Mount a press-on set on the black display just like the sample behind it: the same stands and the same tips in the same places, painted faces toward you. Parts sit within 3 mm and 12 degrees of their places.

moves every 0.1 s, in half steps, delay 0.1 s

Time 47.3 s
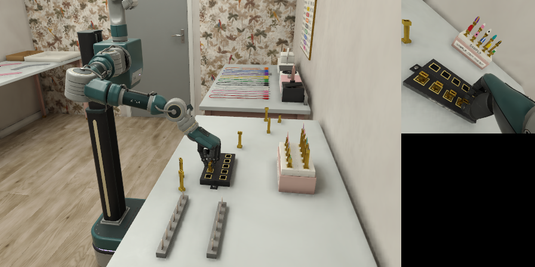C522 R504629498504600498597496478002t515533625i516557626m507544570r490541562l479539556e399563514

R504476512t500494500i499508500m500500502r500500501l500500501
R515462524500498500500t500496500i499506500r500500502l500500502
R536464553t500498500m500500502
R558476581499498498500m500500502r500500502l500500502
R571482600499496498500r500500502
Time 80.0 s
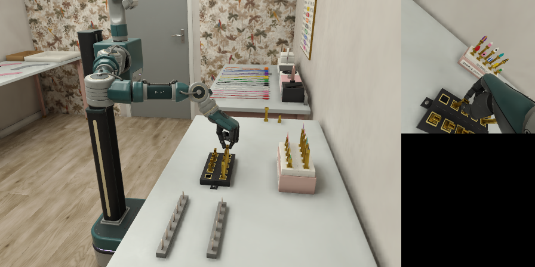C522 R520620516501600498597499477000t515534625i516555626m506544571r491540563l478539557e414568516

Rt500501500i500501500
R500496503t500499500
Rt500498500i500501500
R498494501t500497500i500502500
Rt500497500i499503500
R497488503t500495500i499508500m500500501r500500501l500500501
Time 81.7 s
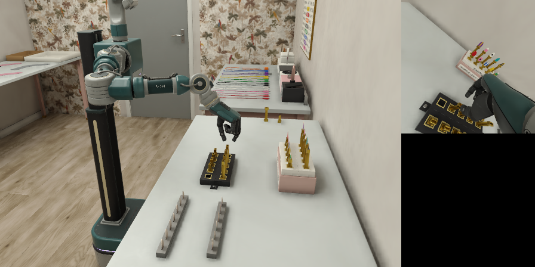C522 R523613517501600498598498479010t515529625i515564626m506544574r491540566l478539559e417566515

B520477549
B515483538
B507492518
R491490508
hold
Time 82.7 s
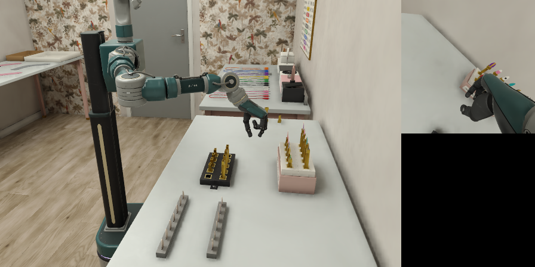C522 R546614526501600498600499493010t515529625i515564626m506544574r491540566l478539559e441566509

hold
hold
hold
R508490522500502500500
R519486546500504500500
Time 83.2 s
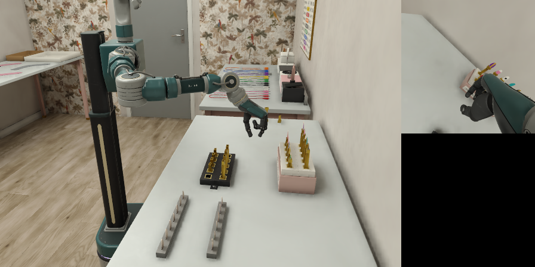C522 R547613526501600498600499492010t515529625i515564626m506544574r491540566l478539559e441566509

R533492579500508497500
R545504600500510497500
R551510613500510497500
R552512618499512498500e586512549
R552512618500512497500e587508556
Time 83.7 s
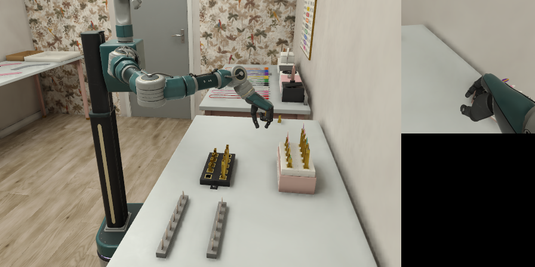C522 R558614549502600499599497485010t515529625i515564626m506544574r491540566l478539559e455569515

R552510618500512497500
R552512618500512497500
R552512618499512496500
R552512618499512496500
R552512618500510497500e572510598
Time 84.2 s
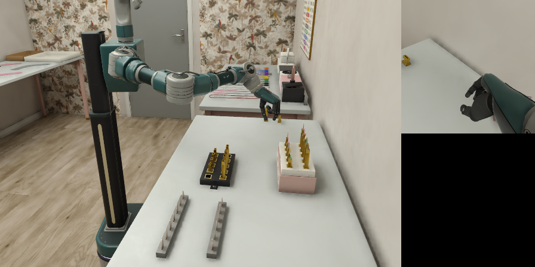C522 R572617580504600498596495474010t515529625i515564626m506544574r491540566l478539559e478572533

R552512618500510497500e567506608
R552510618499512496500e562502617
R551512616497512497500
R551510613499512496500
R542512600500510497500
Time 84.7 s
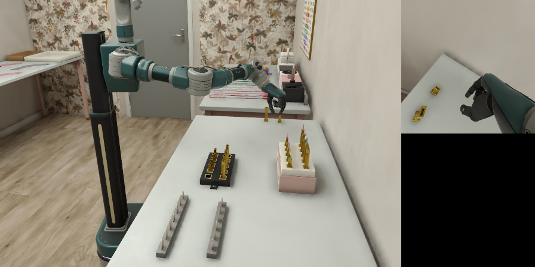C522 R586621610505600497593494464010t515529625i515564626m506544574r491540566l478539559e495574563

R534514580500508497500
R522520549
R509524524
R501518507
R498506501
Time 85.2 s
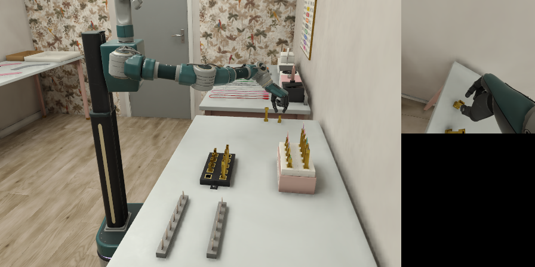C522 R593626625506600497591493459010t515529625i515564626m506544574r491540566l478539559e499576587

hold
hold
hold
R497512500t500507500i500494500
R497524500499500498500
R497526500t500507500i501493500
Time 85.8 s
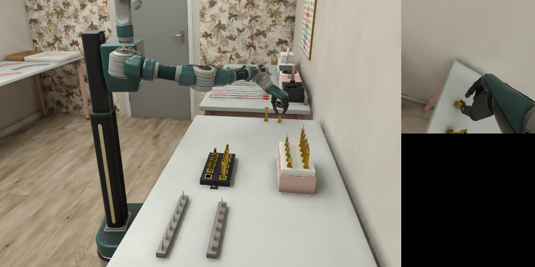C522 R593628625507600497591493459006t515532625i515562626m506543574r491540566l478539559e498577587

R496518501t500507499i501493499
R496510501t500506500i501493500
R497508503t500504499i500496499m500500499
Rm500500498r500500498l501500498
Rt501503498i501496498m500500497
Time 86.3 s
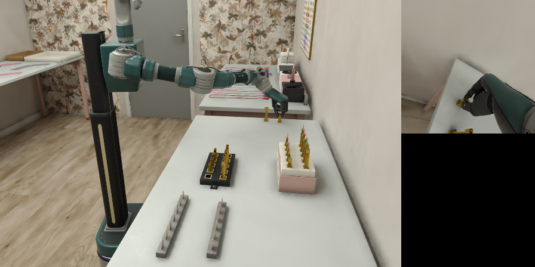C522 R593631625507600497591492459000t515537625i516557627m506543574r491540566l478539559e498579588

hold
hold
R486484486m500500499r499501499l500501499e501488473
R472468466
R453462433500498500500
R434468406501496502500
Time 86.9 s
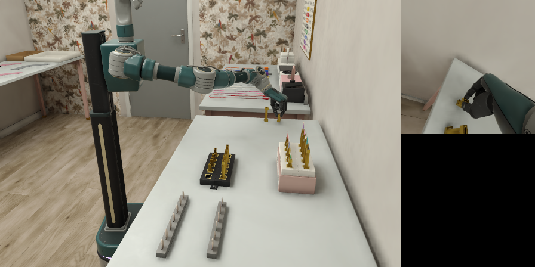C522 R591629622507600497591492459000t515536625i516557626m506544571r490541563l479540557e498577581

R425472391501496502500e458492356
R422472388500496503500e447488365
R422472391500494503500e436488374
R422472391e428486383
R423472390500496503500e420484392
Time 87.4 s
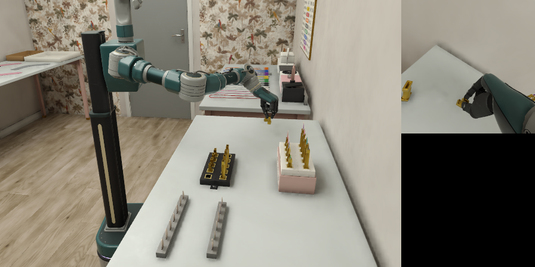C522 R573622595507600497593492463000t515536625i516557626m506544571r490541563l479540557e486575546

R423472390500496503500e411484400
R422472388500494503500e404480408
R422472388e399476417
R423472390498496501500
R423472392498496501500
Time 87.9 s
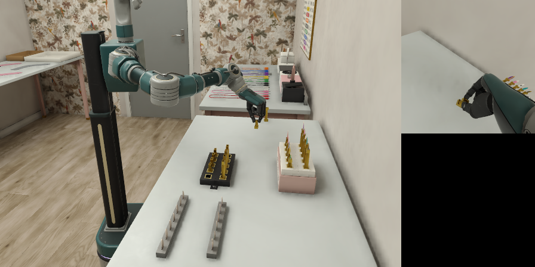C522 R553615565506600497594493467000t515536625i516557626m506544571r490541563l479540557e463570520

R423474392500496503500
R425472391501494502500
R425474391
R423476390498496501500
R422480391500496503500
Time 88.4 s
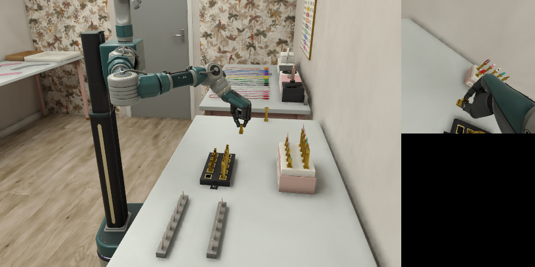C522 R533608535506600498595493471000t515536625i516557626m506544571r490541563l479540557e432564506

R423484390501496502500
R423494390500496500500
R423506390498496501500e407486506
R424526394500496503500
R432544403501496502500
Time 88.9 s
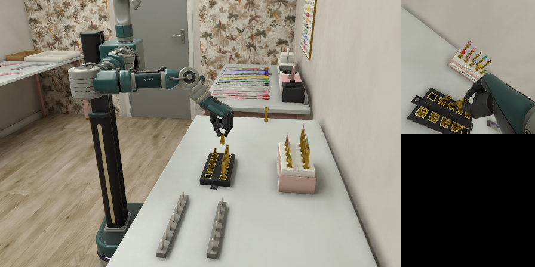C522 R513606506505600498597494475000t515536625i516557626m506544571r490541563l479540557e404558505

R448564429
R466574455
R482564481497498500500
R492546493
R497522503
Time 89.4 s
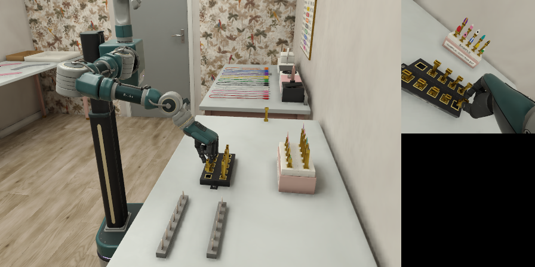C522 R501622489505600498597495477000t515536625i516557626m506544571r490541563l479540557e396556507

hold
R500498503
hold
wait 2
R500500503
R501502504499502496500
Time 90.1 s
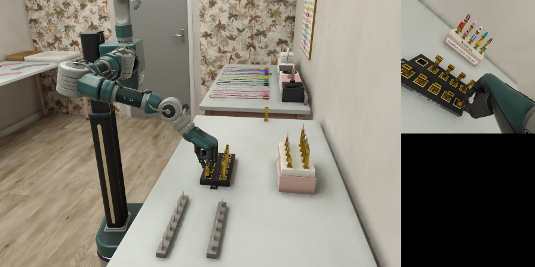C522 R501625489505600498597495477000t515536625i516557626m506544571r490541563l479540557e396556507

R501504504
R501506504
R500506503499500498500
R500506503
R497506503
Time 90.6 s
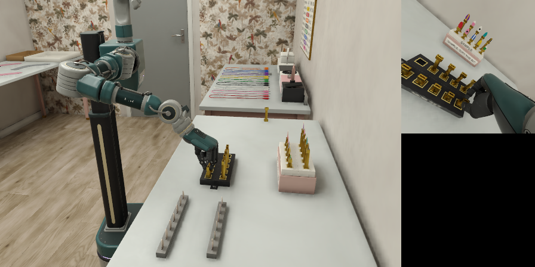C522 R502627489507600497597492476000t515536625i516557626m506544571r490541563l479540557e397556507

R498506504
R498504504
R500504503
R500504503
R500506503
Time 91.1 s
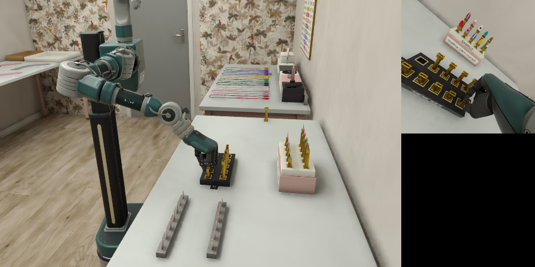C522 R502628489507600497597492476000t515536625i516557626m506544571r490541563l479540557e397556507

hold
R497502503
hold
hold
hold
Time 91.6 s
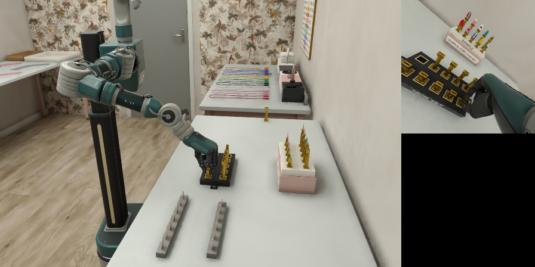C522 R502629489508600497597492476000t515536625i516557626m506544571r490541563l479540557e397556507

R500498503t501502499i500498499
R500496503t500499500i500499500
Ri500501500
R498496504t500499500i500502500
R498494504t500498500i500503500
R500490503t500497500i500503500
